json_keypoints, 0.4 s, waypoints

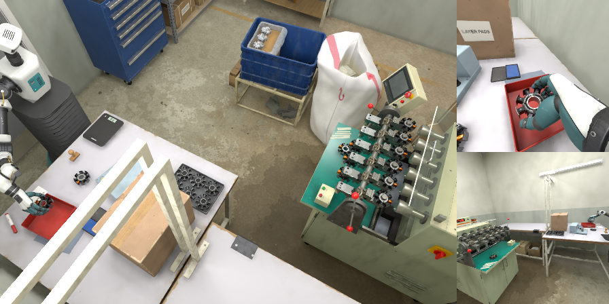R 632 -538 919, 32 43 -84, 83 -55 4, 79, tips 15 2 125, 21 95 125, 4 97 125, -12 90 121, -27 90 109. Base. Camera 1789 -639 2469, -26 46 -85, 87 49 0
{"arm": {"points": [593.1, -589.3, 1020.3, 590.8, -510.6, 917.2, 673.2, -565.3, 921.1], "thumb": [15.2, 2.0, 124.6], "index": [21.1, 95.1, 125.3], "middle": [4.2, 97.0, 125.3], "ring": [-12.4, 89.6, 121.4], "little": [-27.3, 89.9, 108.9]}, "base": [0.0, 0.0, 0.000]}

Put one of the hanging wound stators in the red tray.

{"arm": {"points": [600.6, -585.0, 1012.2, 599.0, -510.0, 909.4, 672.4, -551.7, 912.6], "thumb": [18.5, 60.0, 109.7], "index": [19.0, 57.0, 122.2], "middle": [5.6, 76.1, 124.1], "ring": [-12.7, 85.4, 121.5], "little": [-27.6, 91.3, 108.3]}}
